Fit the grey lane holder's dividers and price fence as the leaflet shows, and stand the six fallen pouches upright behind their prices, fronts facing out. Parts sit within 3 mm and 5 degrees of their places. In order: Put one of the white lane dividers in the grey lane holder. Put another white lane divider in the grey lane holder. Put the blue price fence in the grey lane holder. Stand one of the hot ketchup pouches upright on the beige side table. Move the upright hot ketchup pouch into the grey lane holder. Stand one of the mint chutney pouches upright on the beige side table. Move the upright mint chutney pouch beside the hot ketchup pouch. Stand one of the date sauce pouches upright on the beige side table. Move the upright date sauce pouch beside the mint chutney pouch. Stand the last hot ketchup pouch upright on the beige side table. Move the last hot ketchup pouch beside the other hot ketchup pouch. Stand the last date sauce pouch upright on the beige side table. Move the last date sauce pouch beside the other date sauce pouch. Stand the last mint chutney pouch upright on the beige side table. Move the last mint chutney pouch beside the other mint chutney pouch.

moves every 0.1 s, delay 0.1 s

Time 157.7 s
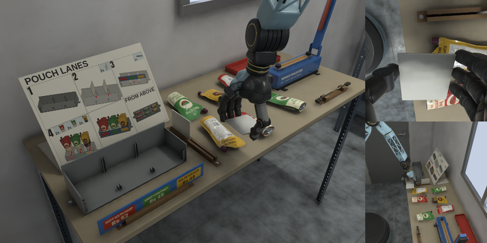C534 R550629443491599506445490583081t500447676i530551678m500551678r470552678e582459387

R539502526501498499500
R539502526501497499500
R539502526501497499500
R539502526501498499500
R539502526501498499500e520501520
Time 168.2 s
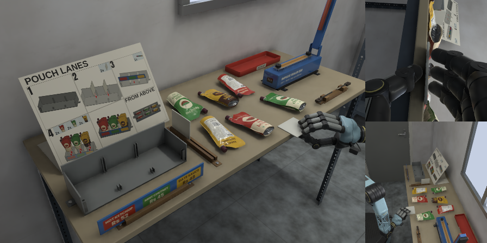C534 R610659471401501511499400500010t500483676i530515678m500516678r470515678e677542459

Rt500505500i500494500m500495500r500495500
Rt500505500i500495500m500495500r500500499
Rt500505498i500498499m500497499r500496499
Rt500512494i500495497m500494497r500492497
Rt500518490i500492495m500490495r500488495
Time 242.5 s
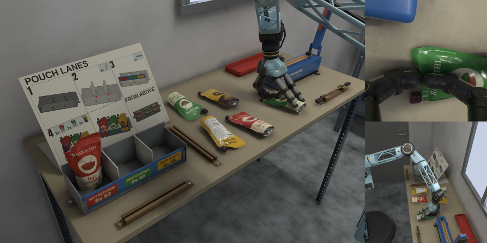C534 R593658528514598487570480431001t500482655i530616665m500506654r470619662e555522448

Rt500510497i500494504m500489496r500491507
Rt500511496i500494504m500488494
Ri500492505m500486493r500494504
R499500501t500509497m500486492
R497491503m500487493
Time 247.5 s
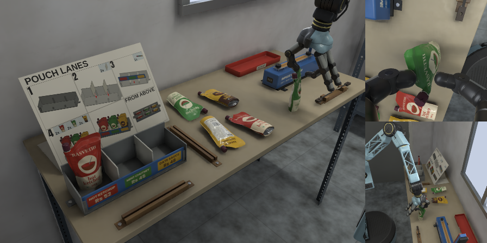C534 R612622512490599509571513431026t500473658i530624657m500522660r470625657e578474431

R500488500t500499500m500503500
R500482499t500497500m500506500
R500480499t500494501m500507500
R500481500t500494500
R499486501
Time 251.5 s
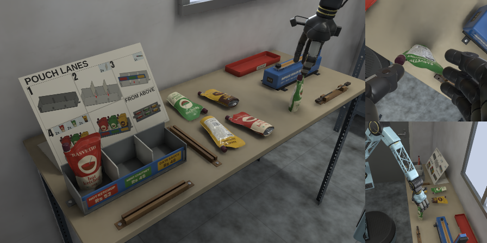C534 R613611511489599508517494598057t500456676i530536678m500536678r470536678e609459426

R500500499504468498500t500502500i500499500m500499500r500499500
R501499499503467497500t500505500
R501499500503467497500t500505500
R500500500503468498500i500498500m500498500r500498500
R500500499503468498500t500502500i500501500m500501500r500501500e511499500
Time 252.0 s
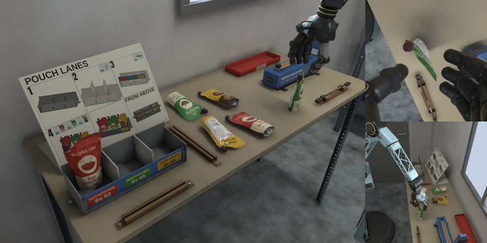C534 R613611511489599507457489589051t500461676i530535678m500535678r470535678e617458426

R501500498504468498500i500501500m500501500r500501500
R500501499504469498500i500501500m500501500r500501500
R501500499503475498500
R500500499501482499500i500499500m500499500
R500500499501490499500t500501500
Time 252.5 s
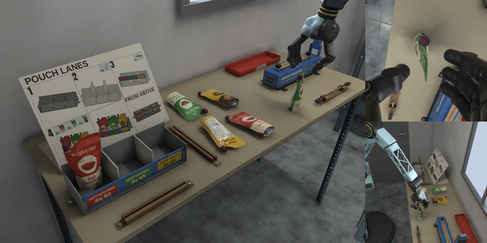C534 R613611510489599507417486554050t500462676i530535678m500536678r470535678e622457426

R500500500t500505499i500497499m500497499r500498499
Rt500502500i500498500m500498500r500498500
Rt500503500i500498500m500498500
Rt500499500i500501500m500501500r500501500
Rt500503500i500497500m500497500r500498500
Ri500498500m500498500r500499500
Rt500499500i500500501m500500501r500500501
Rt500501500i500499500m500499500r500498500
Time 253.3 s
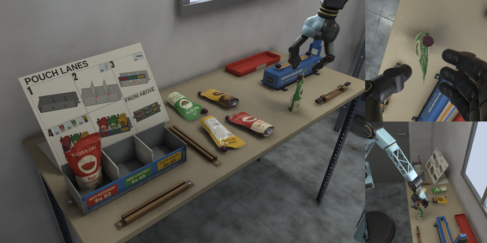C534 R613612510489599507414486549043t500465676i530532678m500532678r470533678e623457426

Rt500503500i500498500m500498500
Rt500500501i500499500m500499500r500499500
Rt500502500i500496500m500496500r500497500
Ri500499500m500499500r500499500
Rt500508498i500496499m500496499r500496499
Rt500502500i500498500m500498500r500498500
Rt500501500r500499500
Rt500505499i500496499m500496499r500497500
Rt500500501i500499500m500499500r500499500
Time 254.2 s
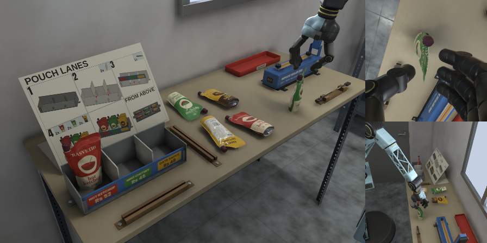C534 R613612510489599507414486549032t500471676i530527678m500527678r470528678e623457426

Ri500501500m500501500r500499500
Rt500498501
Ri500501500m500501500
hold
Rt500501500
R499505500
R499512500t500504499i500499500m500499500r500499500
R498518499t500502500
R498520499500499500500t500505500i500496500m500496500r500495500
R498518499t500504500i500496500m500496500
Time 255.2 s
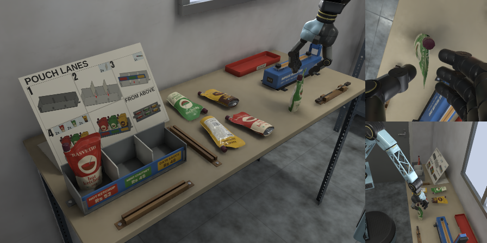C534 R613616510489599507414487549031t500473676i530527678m500527678r470527678e623459429

R499516500t500505500i500496500m500496500
R500510500t500504500i500496500m500496500r500496500
Ri500496500m500496500r500496500
Ri500496500m500496500r500496500
Rt500504499i500498500m500498500r500499500
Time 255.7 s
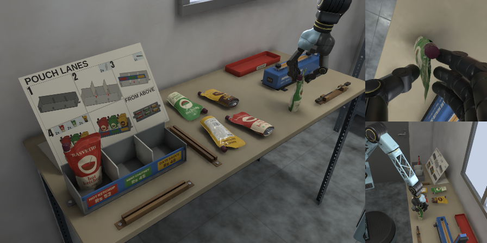C534 R612623510488599507414487549019t500479676i530521678m500521678r470521678e623463433

Rt500500501i500501500m500501500
Rt500503500i500498500m500498500r500498500
Rt500504500i500496500m500496500r500496500
Rt500505500
Rt500505500i500496500m500496500r500496500
Rt500504500i500496500m500496500r500496500
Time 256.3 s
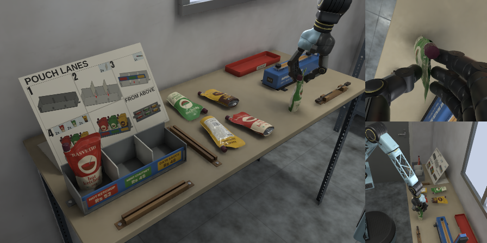C534 R612623510488599507414487549009t500483676i530516678m500516678r470516678e623463433

Rt500505500i500496500m500496500r500496500
Rt500505500i500496500m500495500r500496500
Rt500505500i500495500m500495500r500496500
Rt500505500m500495500r500496500
Rt500506500i500495500m500494500r500496500
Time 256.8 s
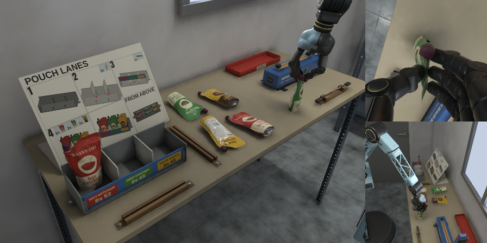C534 R612623510488599507414487549000t500488676i530511678m500512679r470511678e623463433

Rt500504499i500495500m500493499r500495500
Rt500502499i500495500m500498499r500495500
Ri500495500m500497498r500495500
Rt500506498i500499500m500494498r500499500
Rt500511495i500497498m500491497r500498498
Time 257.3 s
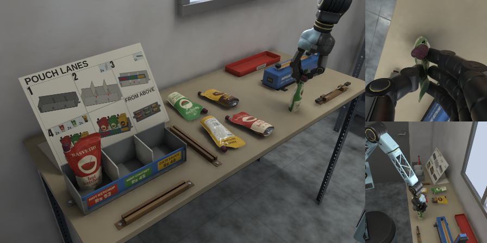C534 R612623510488599507414487549000t500489677i530505679m500512679r470506678e623463433

Rt500516493i500495497m500488496r500495497
Rt500518492i500494497m500487495r500494497
hold
hold
hold
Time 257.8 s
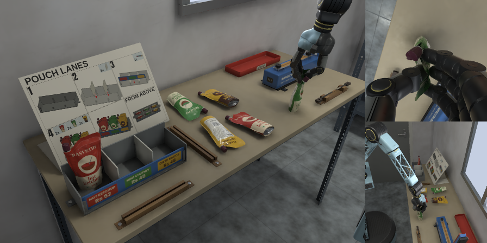C534 R612623510488599507414487549000t500492676i530501676m500515680r470501676e623463433

R500497500
R500493500
R498486499
R494480497m500484494
R488475492500501500500i500498499
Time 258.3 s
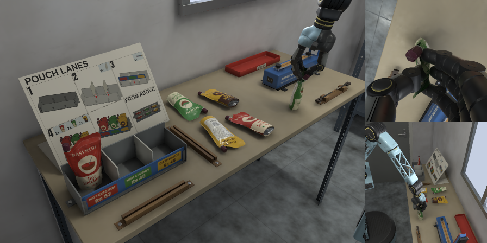C534 R611618510488599507414486549000t500492676i530500676m500516681r470501676e622460429

R482472488
R474471484500501501500
R467472480500502501500
R459476475500503501500
R452480472500503501500
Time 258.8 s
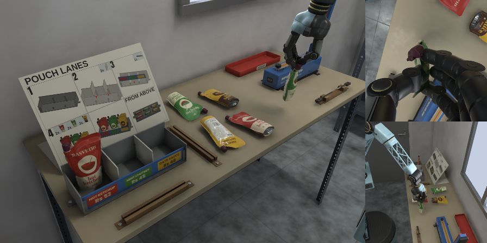C534 R596604500488599508416485552000t500492676i530499676m500516681r470501676e616451415

R449485469500503501500
R448488468500504501500
R447490468500504501500
R446491467500504501500
R446490468500504502500
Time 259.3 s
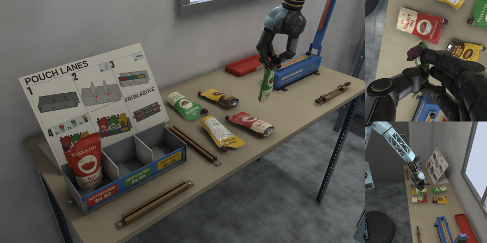C534 R568597484487599510420484557000t500492676i530499675m500516681r470501676e606445401

R447491467500505502500
R447491467500505502500
R446493467501504501500
R446494468501504501500
R446494467500505502500
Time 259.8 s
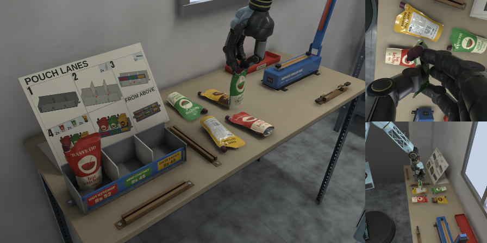C534 R540593466486598513425481564000t500492676i530499675m500516681r470501676e596443390

R446495467500505502500
R446497467501504501500
R446498467501504501500e473504482
R446499467501504502500
R445500467501504502500
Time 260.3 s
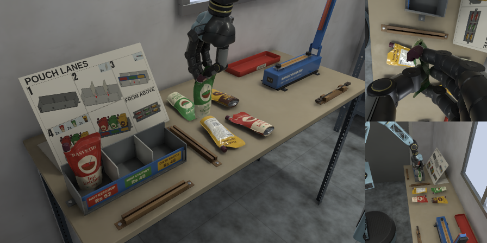C534 R511592449485598515431479570000t500492676i530499675m500516680r470501676e583444381

R446501467501504501500
R446501467501504501500
R446500467500503501500
R448500468500503501500
R450501470
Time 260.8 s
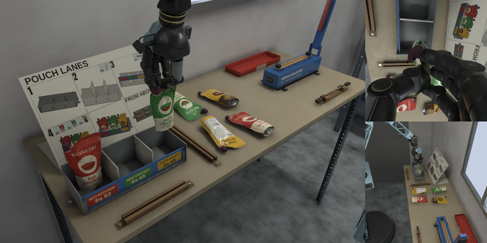C534 R482593432486597517437478574000t500493676i530499675m500517681r470501676e568450373

R455501472501501501500
R462500476
R470499482
R478499487500500501500
R486500492
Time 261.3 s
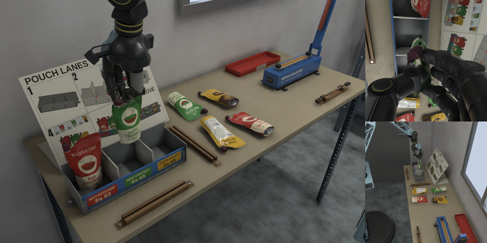C534 R463593420485597518438476575000t500493676i530499675m500517681r470501676e557456367

R492500495
R497499498
hold
hold
hold
